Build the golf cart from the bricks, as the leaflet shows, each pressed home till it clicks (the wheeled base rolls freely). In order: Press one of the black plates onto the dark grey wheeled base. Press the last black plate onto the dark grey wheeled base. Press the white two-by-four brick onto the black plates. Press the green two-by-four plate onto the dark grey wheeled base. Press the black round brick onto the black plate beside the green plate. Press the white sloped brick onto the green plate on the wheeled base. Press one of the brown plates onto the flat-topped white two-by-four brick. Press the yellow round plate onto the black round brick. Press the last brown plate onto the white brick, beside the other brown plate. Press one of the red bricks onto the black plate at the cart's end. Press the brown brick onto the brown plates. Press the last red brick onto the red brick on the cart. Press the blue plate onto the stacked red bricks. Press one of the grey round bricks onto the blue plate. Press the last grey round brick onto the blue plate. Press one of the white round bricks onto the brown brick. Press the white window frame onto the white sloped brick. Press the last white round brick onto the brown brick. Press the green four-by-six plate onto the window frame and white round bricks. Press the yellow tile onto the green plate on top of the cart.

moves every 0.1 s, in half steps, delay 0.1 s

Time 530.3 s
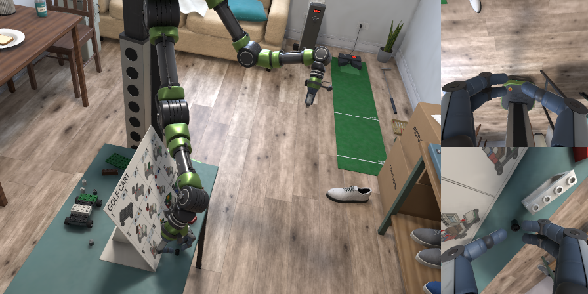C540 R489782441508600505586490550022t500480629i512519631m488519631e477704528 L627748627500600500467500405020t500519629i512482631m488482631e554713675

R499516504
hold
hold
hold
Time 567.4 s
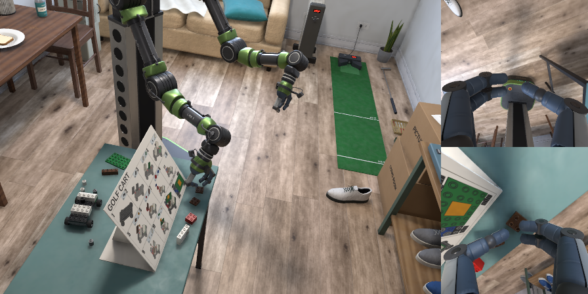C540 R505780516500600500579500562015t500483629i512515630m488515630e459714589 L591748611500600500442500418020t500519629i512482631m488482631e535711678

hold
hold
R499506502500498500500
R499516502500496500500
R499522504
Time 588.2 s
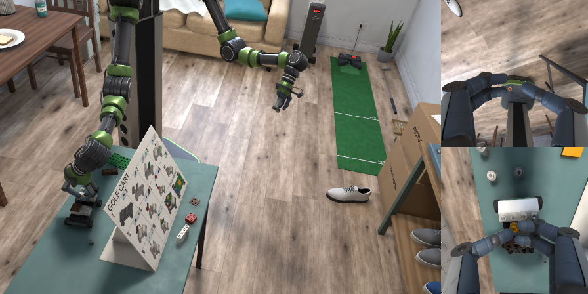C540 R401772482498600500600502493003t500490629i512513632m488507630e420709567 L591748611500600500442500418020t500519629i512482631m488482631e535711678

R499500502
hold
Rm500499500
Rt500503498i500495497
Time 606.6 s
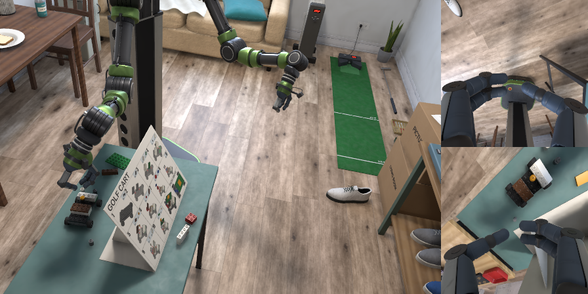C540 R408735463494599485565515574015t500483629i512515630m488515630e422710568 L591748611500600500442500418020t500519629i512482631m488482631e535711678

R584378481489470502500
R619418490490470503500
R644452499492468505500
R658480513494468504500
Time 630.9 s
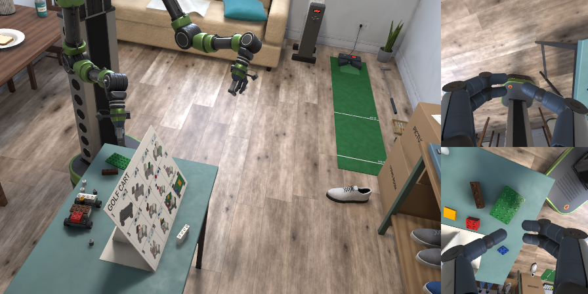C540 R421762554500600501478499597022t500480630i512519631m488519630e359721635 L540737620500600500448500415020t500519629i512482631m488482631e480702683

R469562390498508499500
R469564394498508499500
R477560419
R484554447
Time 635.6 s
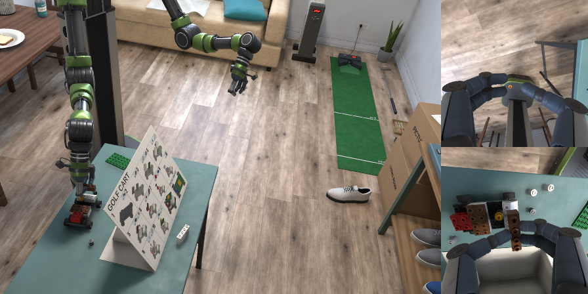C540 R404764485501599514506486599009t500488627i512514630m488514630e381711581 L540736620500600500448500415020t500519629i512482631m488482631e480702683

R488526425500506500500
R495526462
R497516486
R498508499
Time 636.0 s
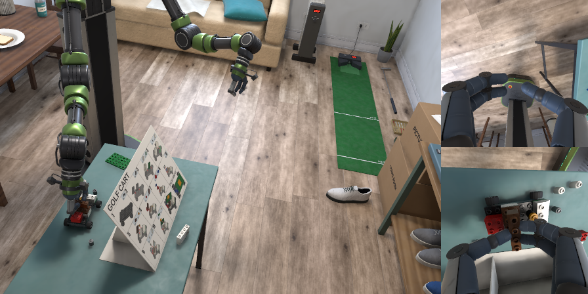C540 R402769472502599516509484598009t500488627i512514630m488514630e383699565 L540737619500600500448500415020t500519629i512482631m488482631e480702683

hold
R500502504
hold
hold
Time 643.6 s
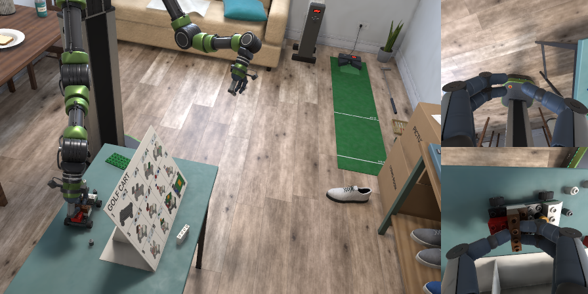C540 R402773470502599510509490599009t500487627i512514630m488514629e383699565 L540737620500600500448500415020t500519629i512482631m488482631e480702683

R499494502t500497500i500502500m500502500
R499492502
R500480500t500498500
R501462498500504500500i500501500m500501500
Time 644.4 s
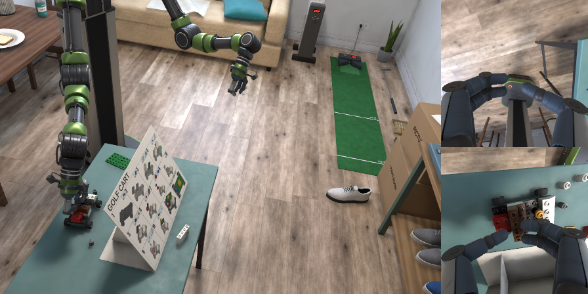C540 R401766469503599510523490597019t500482629i512518630m488517630e383699564 L540736620500600500448500415020t500519629i512482631m488482631e480702683

R445492554492614499500
R445494565488616498500
R458492555481614493500
R476492536471612485500
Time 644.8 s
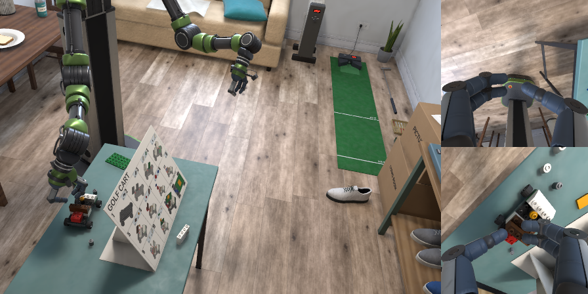C540 R394764475508600501577493563020t500481630i512518630m488518631e382703570 L540736619500600500448500415020t500519629i512482631m488482631e480702683

R495490513464608478500
R514490497457602467500
R532486489456598458500
R547486490457594450500
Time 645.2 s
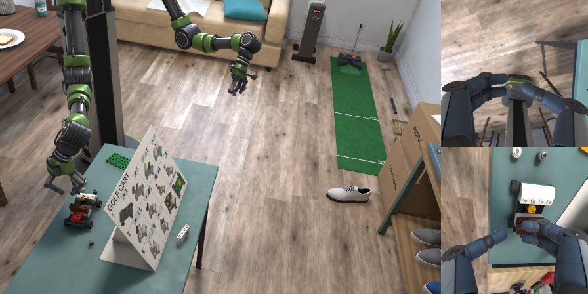C540 R392763478513596474599488506020t500481630i512518630m488518631e381708577 L540737620500600500448500415020t500519629i512482631m488482631e480702683

R558486499466594442500
R570490512475594435500
R583494525488592431500
R591500541502590428500
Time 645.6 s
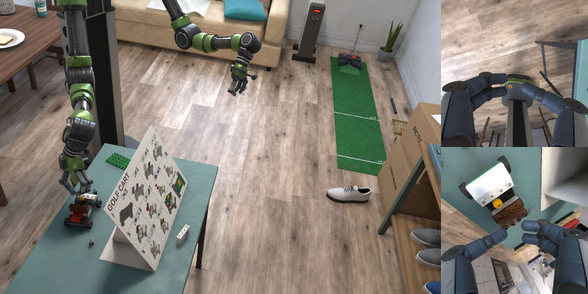C540 R402761476519581445579454460020t500481630i512518630m488518631e381711583 L540736620500600500448500415020t500519629i512482631m488482631e480702683

R598500552513588426500
R603500561522586425500
R605502568532586427500
R605502574540586429500
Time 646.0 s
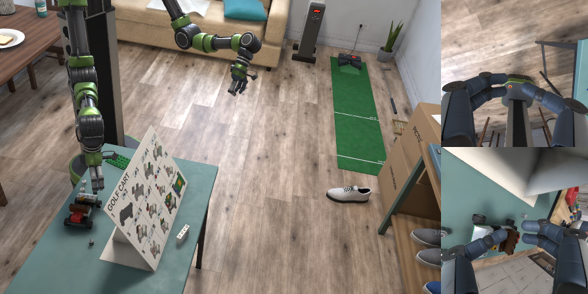C540 R418761483520575436523433429020t500481630i512518630m488518631e382713588 L540737620500600500448500415020t500519629i512482631m488482631e480702683

R591508586551584440500
R572518604563578458500
R542526621573570476500
R515530634579562496500
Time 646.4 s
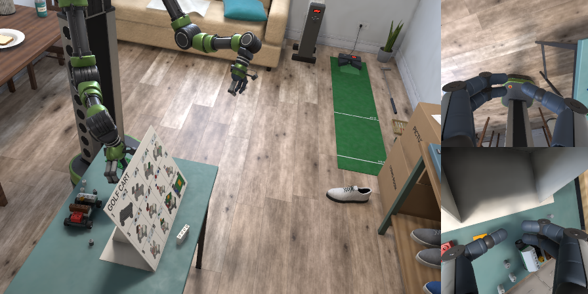C540 R433762495519581445468452418020t500481630i512518630m488518631e383715591 L540737620500600500448500415020t500519629i512482631m488482631e480702683

R497530632578558508500
R493530619572560514500
R494538590557554513500
R497548552533538508500
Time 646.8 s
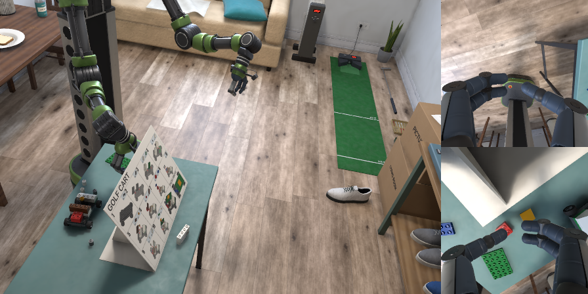C540 R436769520505599485433492427020t500481630i512518630m488518631e384715593 L540736620500600500448500415020t500519629i512482631m488482631e480702683

R500546522516520504500
R500532506
R500516500
R499506502
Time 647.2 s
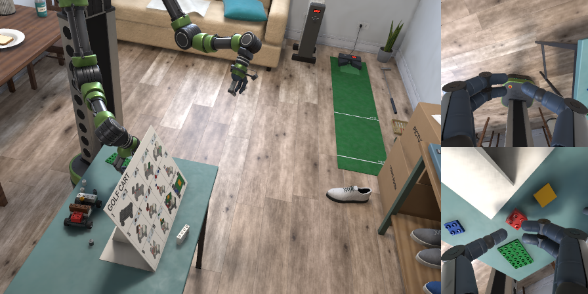C540 R436776527500600500421500438020t500481630i512518630m488518631e384715593 L540737620500600500448500415020t500519629i512482631m488482631e480702683

R499502502
hold
hold
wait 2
R499500502500498500500t500502500i500497500m500498500
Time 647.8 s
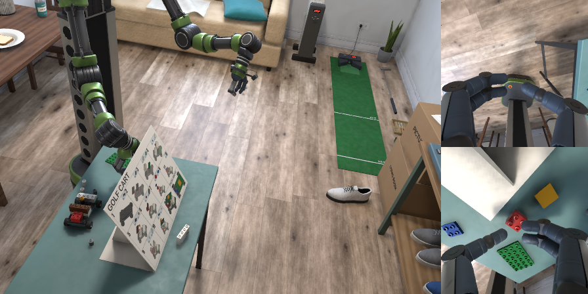C540 R436777527500600500421500439020t500481630i512518630m488518631e384715593 L540737620500600500448500415020t500519629i512482631m488482631e480702683

R499504502498496499500t500504498i500498499m500497499
R499510502t500502500i500498501m500498500
R499516502t500504498i500497499m500497499
R499518502t500499500i500501500m500500501
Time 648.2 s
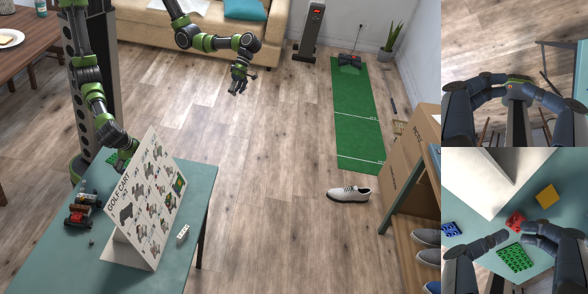C540 R436779527500600500422500437016t500483629i512516630m488516630e384715593 L540737620500600500448500415020t500519629i512482631m488482631e480702683

R499518502t500499500i500499500
R499516502t500499501i500500501m500501500
R499514502
hold
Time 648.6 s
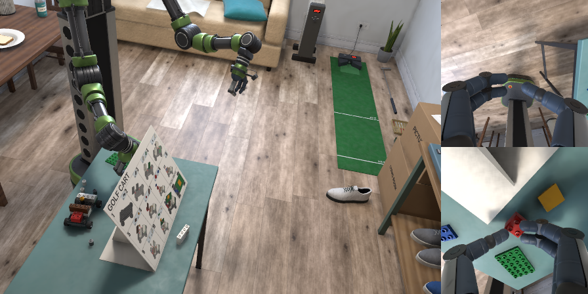C540 R436782527500600500422500437015t500483629i512516630m488516631e384715593 L540737620500600500448500415020t500519629i512482631m488482631e480702683

hold
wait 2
Rt500505500i500495500m500495500
hold
Ri500495500
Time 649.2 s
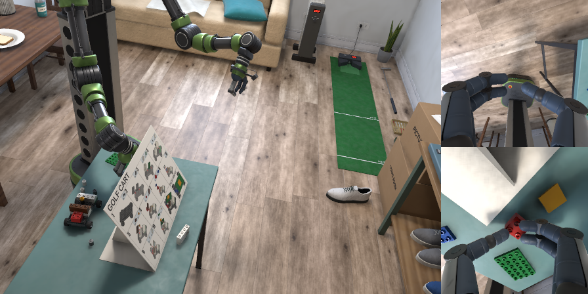C540 R436783527500600500422500437014t500484629i512515631m488515630e384715593 L540737620500600500448500415020t500519629i512482631m488482631e480702683

Rt500501500i500499499m500500499
Rt500503498i500497498m500498499
Rt500505497i500496497m500498499
Rt500505497i500495497m500497499
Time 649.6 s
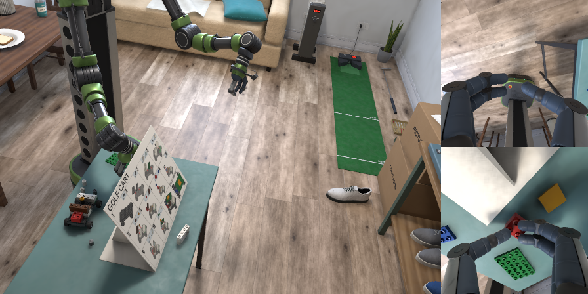C540 R436783527500600500422500437010t500486630i512514632m488513630e384715593 L540737620500600500448500415020t500519629i512482631m488482631e480702683

Rt500505497i500495497
Rm500497499
Rt500502499i500497499
Rt500502500i500498500
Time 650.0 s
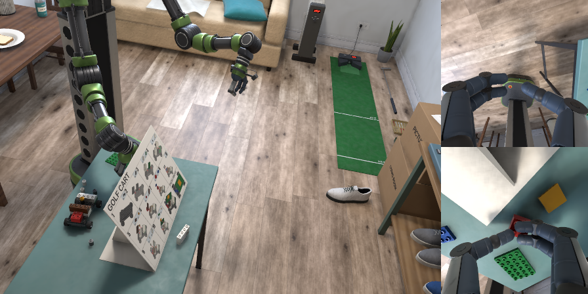C540 R436783527500600500422500437001t500491627i512509629m488510629e384715593 L540737620500600500448500415020t500519629i512482631m488482631e480702683

Rt500501503i500498502m500497501
Ri500498503m500497502
Rt500502503i500497502m500497502
Rt500499501i500500501m500501500
Rt500502499i500498499m500498499
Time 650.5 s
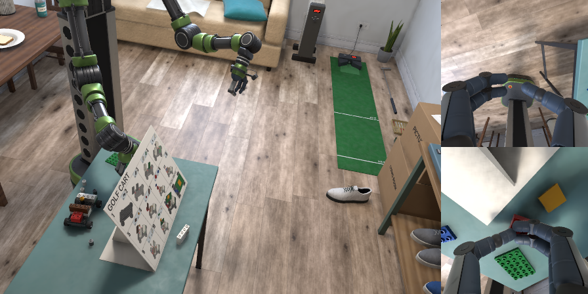C540 R436782527500600500422500437000t500494629i512505631m488506631e384715593 L540737620500600500448500415020t500519629i512482631m488482631e480702683

Rt500504498i500496498m500496498
Rt500505497
Rt500504498
Ri500497498
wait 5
R499496502t500499500i500501500m500501500
Rt500492502i500508501m500507501
R499494502t500488502i500511501m500511501
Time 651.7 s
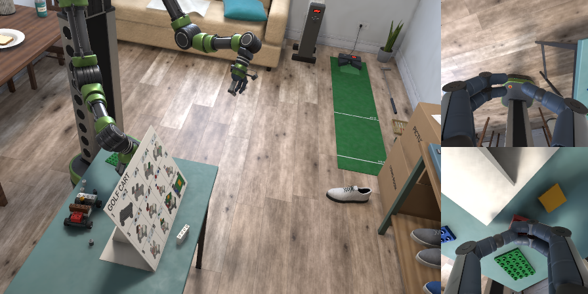C540 R436783527500600500422500437000t500496628i512504630m488504630e384715593 L540737620500600500448500415020t500519629i512482631m488482631e480702683

R499494502t500489502i500510501
R499492502t500492501
R499484502t500497500i500503500
R499476502
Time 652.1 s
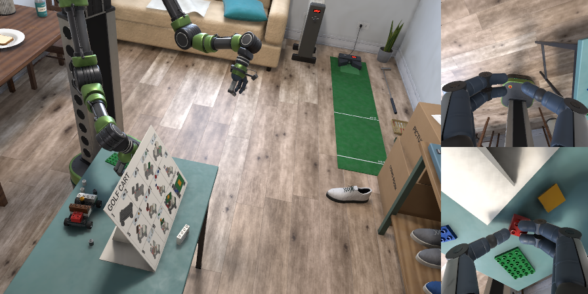C540 R436782527500600500422500437013t500484630i512514631m488514631e384715593 L540737620500600500448500415020t500519629i512482631m488482631e480702683

R499474502
R499478502
R499486502
hold
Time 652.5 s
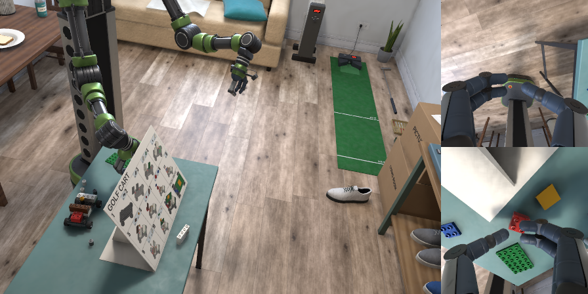C540 R436778527500600500422500437015t500483629i512516631m488515631e384715593 L540737620500600500448500415020t500519629i512482631m488482631e480702683

hold
hold
R506486496500518500500
R511476489500538500500
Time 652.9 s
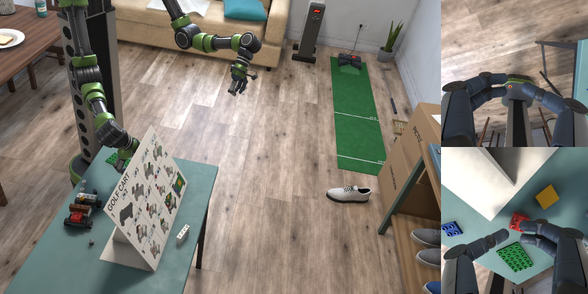C540 R436778527500600500422500437015t500483629i512516631m488515631e384715593 L540737620500600500448500415020t500519629i512482631m488482631e480702683

R515472489500568500500
R514476490500592500500
R510484491500610500500
R501492492501616498500
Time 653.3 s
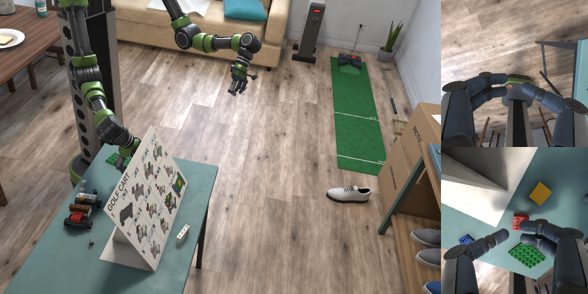C540 R438774524499600500406499467015t500483629i512516631m488515631e383716596 L540737620500600500448500415020t500519629i512482631m488482631e480702683

R489498494499612497500
R482502497498604499500
R480512507498578499500
R485520516498550499500
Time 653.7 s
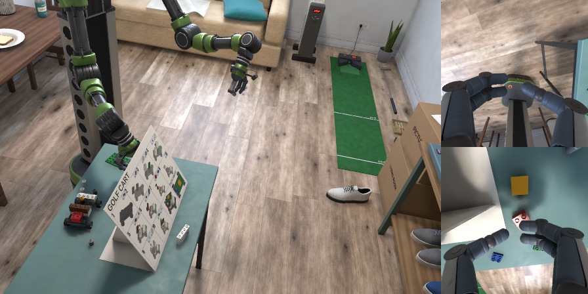C540 R438773523500600501403499525015t500483629i512516631m488515631e380719604 L540737620500600500448500415020t500519629i512482631m488482631e480702683

R490522515
R495516509
hold
R499504502
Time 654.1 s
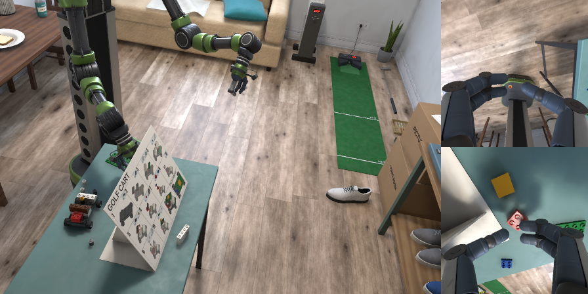C540 R435777525500600500415500552015t500483629i512516631m488515631e378720609 L540737620500600500448500415020t500519629i512482631m488482631e480702683

R499502502
hold
hold
hold
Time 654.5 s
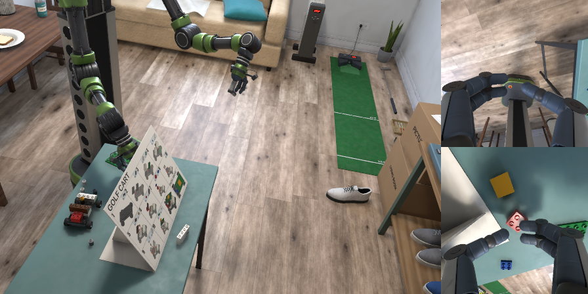C540 R435778525500600500414500552015t500483629i512516631m488515631e378720609 L540737620500600500448500415020t500519629i512482631m488482631e480702683

R497508501
R497518503
R497522503
R497522503500502500500
R497518501
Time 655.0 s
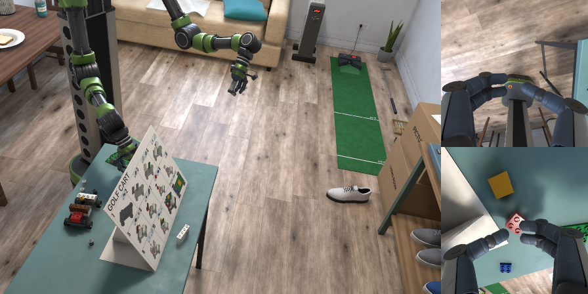C540 R435780525500600500414500552015t500483629i512516631m488515631e377720609 L540737620500600500448500415020t500519629i512482631m488482631e480702683

R499514502
R499508502
hold
hold
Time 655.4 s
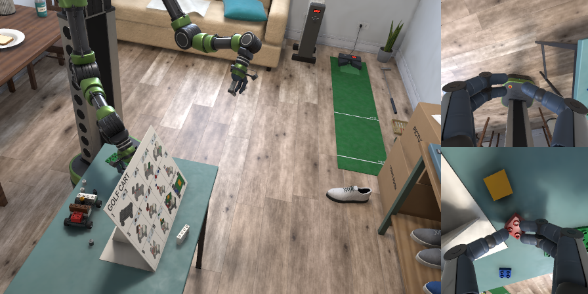C540 R435783525500600500415500552015t500483629i512516631m488515631e377720609 L540737620500600500448500415020t500519629i512482631m488482631e480702683

hold
hold
hold
R500500500
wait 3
Rt500504500i500496500m500496500
Rt500505500i500495500m500495500
Rt500502500i500499500m500499500
R497500501t500501499i500499499m500499499
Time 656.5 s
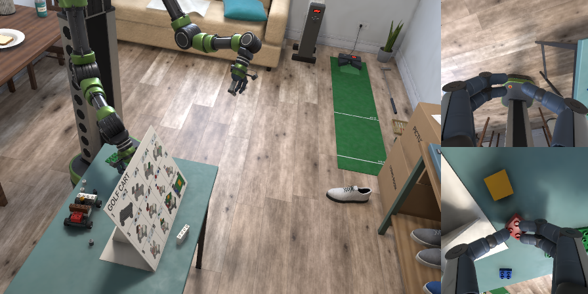C540 R435783525500600500415500552012t500485630i512514631m488514631e378720609 L540737620500600500448500415020t500519629i512482631m488482631e480702683

Rt500502498i500498498m500498498
Rm500497498
Rt500504498i500496498m500495498
Ri500495498
Rt500505498
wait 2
R499476502
R498448499
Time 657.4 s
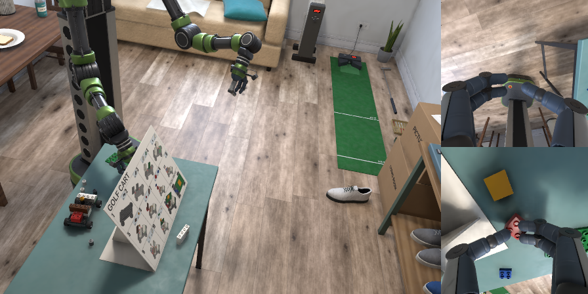C540 R435783525500600500415500552011t500486629i512514631m488514631e378720609 L540737620500600500448500415020t500519629i512482631m488482631e480702683

R493408489498504499500
R486384475500510500500
R469384446500516500500
R453404414500518500500
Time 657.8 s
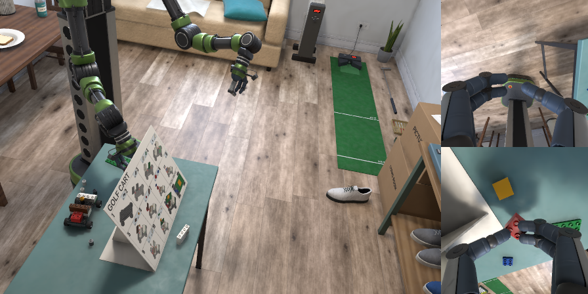C540 R434771523500600500416500554011t500486629i512514631m488513631e378720609 L540737620500600500448500415020t500519629i512482631m488482631e480702683

R440438387500518500500
R430468373502518501500
R426488367502520501500
R425494365500520500500
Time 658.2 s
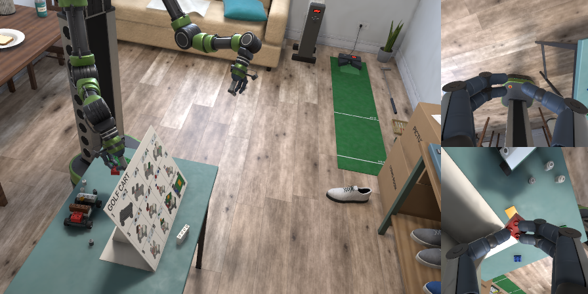C540 R425758506500600500422500563011t500486629i512514631m488513631e380717596 L540737620500600500448500415020t500519629i512482631m488482631e480702683

R425496365498520499500
R426496367498518499500
R428498374497516501500
R434502385497514501500
